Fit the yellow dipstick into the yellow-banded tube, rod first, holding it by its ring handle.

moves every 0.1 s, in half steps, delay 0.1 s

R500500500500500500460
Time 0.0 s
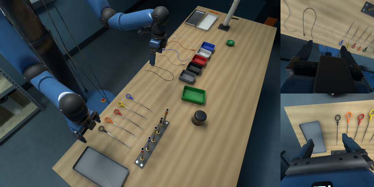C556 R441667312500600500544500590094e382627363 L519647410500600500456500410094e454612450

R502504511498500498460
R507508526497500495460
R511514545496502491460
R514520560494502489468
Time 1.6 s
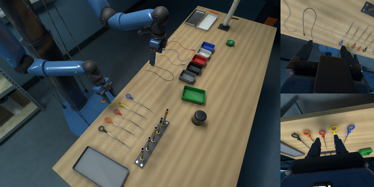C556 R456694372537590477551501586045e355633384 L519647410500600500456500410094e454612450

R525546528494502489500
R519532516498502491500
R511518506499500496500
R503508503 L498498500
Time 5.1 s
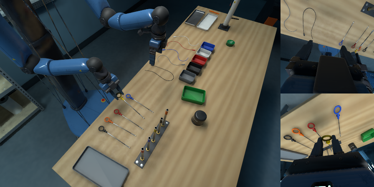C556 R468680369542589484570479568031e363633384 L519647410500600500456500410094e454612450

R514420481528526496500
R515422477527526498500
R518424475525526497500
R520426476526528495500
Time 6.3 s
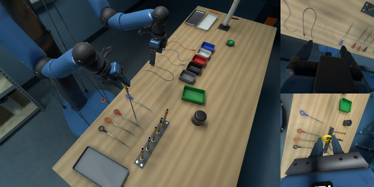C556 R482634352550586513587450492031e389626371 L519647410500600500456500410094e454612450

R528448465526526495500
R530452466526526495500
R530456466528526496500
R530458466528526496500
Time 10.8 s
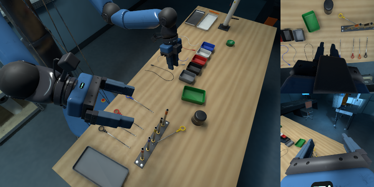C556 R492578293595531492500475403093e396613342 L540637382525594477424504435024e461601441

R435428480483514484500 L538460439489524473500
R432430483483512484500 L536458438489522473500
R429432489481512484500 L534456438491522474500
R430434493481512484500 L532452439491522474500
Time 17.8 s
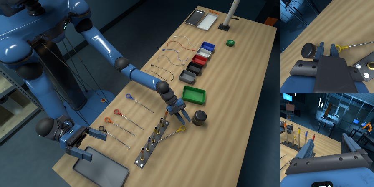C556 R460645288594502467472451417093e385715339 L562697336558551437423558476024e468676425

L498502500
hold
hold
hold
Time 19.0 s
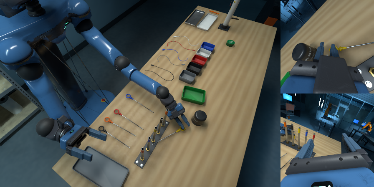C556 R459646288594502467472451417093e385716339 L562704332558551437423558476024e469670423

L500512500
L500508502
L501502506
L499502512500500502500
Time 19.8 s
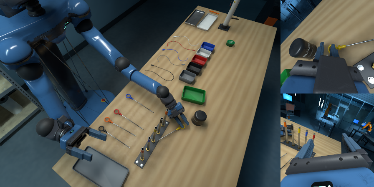C556 R459646288594502467472451417093e385716339 L562707336557553438421556475024e468676425

L497502551502502511500
L496502556503502513500
L495502560505504515500
L491502561505506515500
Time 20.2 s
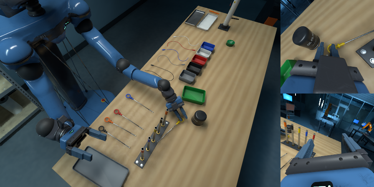C556 R459646288594502467472451417093e385716339 L562708347552559438416550477024e468684432

L487502561505508515500
L485504562505510515500
L483504560505512515500
L479506559505512515500
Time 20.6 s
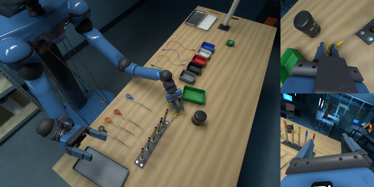C556 R459646288594502467472451417093e385716339 L559708361542567438410541484024e470690439

L475506558504516517500
L471506557506518518500
L471502551505518515500
L472504545505518515500
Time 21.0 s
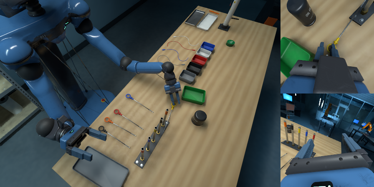C556 R459646288594502467472451417093e385716339 L554708374526573437405530495024e472692446

L474504537505516513500
L476500527504514511500
L481500521502512509500
L486498515503508507500
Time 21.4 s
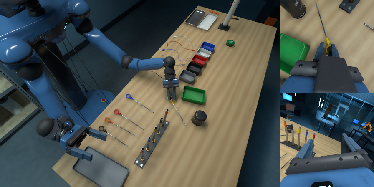C556 R459646288594502467472451417093e385716339 L548709382511577437402520508024e473693450

L490490506505504507500
L496480501508502510500
L495472503512502513500
L492468510512502513521
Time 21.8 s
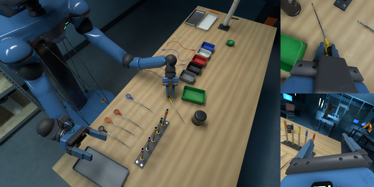C556 R459646288594502467472451417093e385716339 L546707384504580440402514512024e475690450

L488472518512502513500
L487478524512502513500
L489484524508502510500
L491488521505500505500
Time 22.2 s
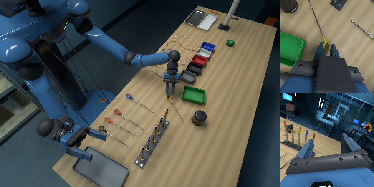C556 R459646288594502467472451417093e385716339 L543701388495585447401503514032e479683448

L496496511503500503500
hold
hold
L502504492500488500475
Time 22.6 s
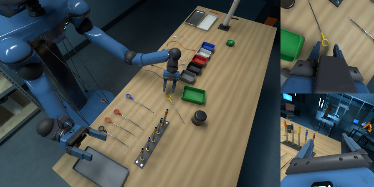C556 R459646288594502467472451417093e385716339 L542700391492586449401500515045e480682449

L505512487500476500500
L505516485500468500500
L506516483500466500500
L504516480500466500500
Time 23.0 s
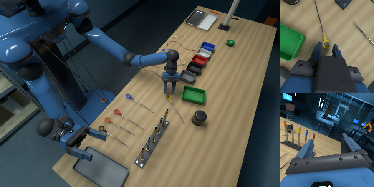C556 R459646288594502467472451417093e385716339 L543702388500586449400500499032e477686448

L505514485500470500500
L504512489500476500500
L502510490498480498500
L501512496
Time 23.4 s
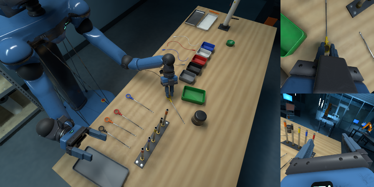C556 R459646288594502467472451417093e385716339 L544705385512586450403499476020e473690446

L500512500500498500500
L500508500
L500506500
hold
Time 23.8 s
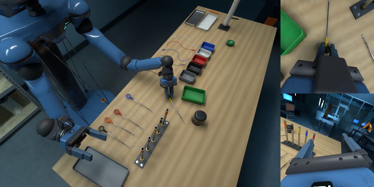C556 R459646288594502467472451417093e385716339 L544708384514586450404500472020e472692446

hold
L500496500
L500492502500500500525
L496486507
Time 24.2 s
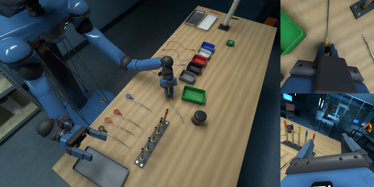C556 R459646288594502467472451417093e385716339 L544708384514586450404500472020e472692446

L495480515
L493476521
L493474523
L493476521
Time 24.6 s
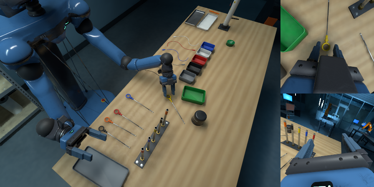C556 R459646288594502467472451417093e385716339 L544704387515586450404500472045e472692447

L494480517
L496490509
hold
L500500500
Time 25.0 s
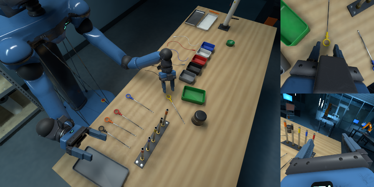C556 R459646288594502467472451417093e385716339 L542700391515586450404500472045e473693449

hold
hold
hold
L503510495
L504522489
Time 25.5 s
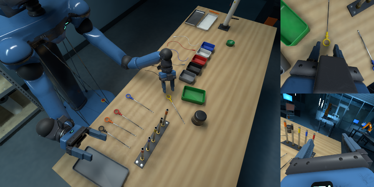C556 R459646288594502467472451417093e385716339 L543700390515586450404500472045e473692449

L506530483
L506532481
L503528484500502500500
L503524488
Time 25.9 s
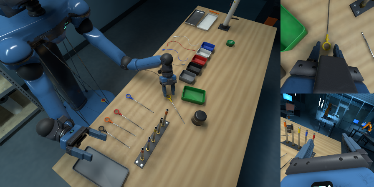C556 R459646288594502467472451417093e385716339 L544707387514586451404500472045e472693448

L504516491
L501510494
L500504498
hold
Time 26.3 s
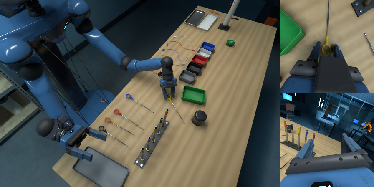C556 R459646288594502467472451417093e385716339 L544710385514586450404500473045e472693447

hold
L500498500500500500460
L500498500500500500460
L500498500500500500460
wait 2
L500500500500500500466
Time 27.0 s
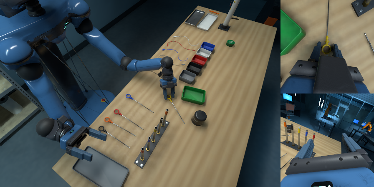C556 R459646288594502467472451417093e385716339 L544710385514586450404500473034e472693447

hold
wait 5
L500482500500498500500
L500460500500496502500
L498438500497494503500
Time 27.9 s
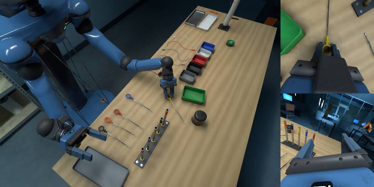C556 R459646288594502467472451417093e385716339 L545709385514586451404500472032e472693447

L498424498496490507500
L499408496493484513500
L498398491490478516500
L498396489488474520500
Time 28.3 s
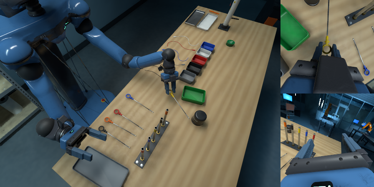C556 R459646288594502467472451417093e385716339 L544693384513585449407493465032e476685445

L497398487488474520500
L497404485488474520500
L494410482487474522500
L494414482487474522500
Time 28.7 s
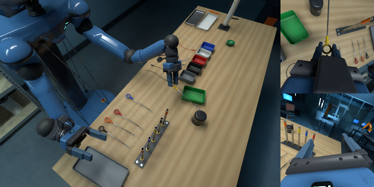C556 R459646288594502467472451417093e385716339 L544670381511582444418476448032e481672442

L494418480485474521500
L492424478485476521500
L491426476487476522500
L491430474487476524500
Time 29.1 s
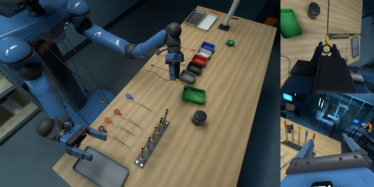C556 R459646288594502467472451417093e385716339 L542652377509578438435457437032e484660440

L489434473487474524500
L487438473487476524500
L488440471487476522500
L488444469487476524500
